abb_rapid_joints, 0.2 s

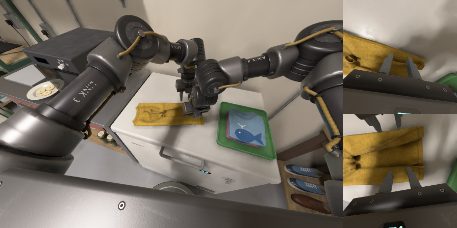R joints 104 9 -108 114 -70 -14 -3, 501 -47 53, 33 9 -94, 29 -96 1, 37. L joints 106 -14 -130 55 -60 36 0, 616 -10 53, 1 0 -100, 29 -96 0, 37. Torso joints 710. Base. Camera 125 10 524, 61 8 -79, 13 -99 0
T_ROB_R: MoveAbsJ [103.6,8.9,-107.8,114.2,-70.0,-13.9,-2.7], vmax, fine, tool0;
T_ROB_R: g_MoveTo 37.3;
T_ROB_L: MoveAbsJ [105.5,-14.2,-130.0,54.9,-59.9,36.4,0.4], vmax, fine, tool0;
T_ROB_L: g_MoveTo 37.0;
Set_torso [709.9];
Set_base [0.0,0.0,0.0];

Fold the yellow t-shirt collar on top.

T_ROB_R: MoveAbsJ [103.4,8.5,-107.7,113.8,-70.2,-14.1,-1.0], vmax, fine, tool0;
T_ROB_L: MoveAbsJ [105.1,-15.3,-131.5,52.7,-59.6,38.4,-1.4], vmax, fine, tool0;
Set_base [-0.1,0.0,0.0];
